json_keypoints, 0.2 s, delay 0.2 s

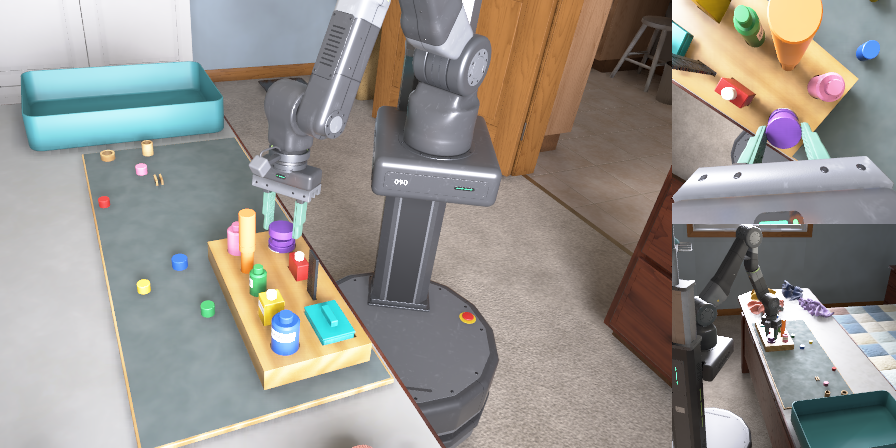R 357 -285 797, 10 -3 -99, -34 -94 0, 48. Base. Camera 1246 -162 1400, -83 -3 -55, -8 99 8
{"arm": {"points": [344.9, -280.6, 915.8, 368.4, -252.7, 796.6, 345.3, -316.5, 796.4]}, "base": [0.0, 0.0, 0.000]}

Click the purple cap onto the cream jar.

{"arm": {"points": [349.8, -281.3, 910.9, 369.3, -258.2, 791.3, 349.9, -311.8, 791.4]}, "base": [-0.1, 0.0, 0.000]}
